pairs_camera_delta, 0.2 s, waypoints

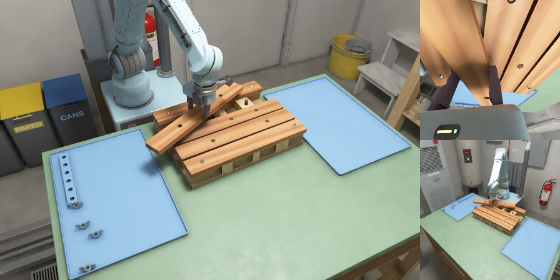R -15 -85 1089, 0 73 69, 78 43 -46, 57. Base. Camera 821, 0 -72 -69

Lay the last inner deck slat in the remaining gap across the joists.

position x=+24 y=-16 z=+17 rotation rx=+0.2 ry=+6.5 rz=+6.3 grip=-9 | base forward=+0 left=+0 turn_left=+0.0
